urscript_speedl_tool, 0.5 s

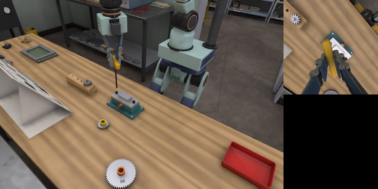R -100 372 671, 0 100 0, 92 0 39, 17. Base. Camera 596, 2 63 78, 100 -3 0

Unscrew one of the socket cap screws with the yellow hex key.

speedl(in_tool([0.000, -0.004, 0.035, 0.00, 0.00, -0.03]), a=5)
rq_move(255)
set_base([0.000, 0.000, 0.000])
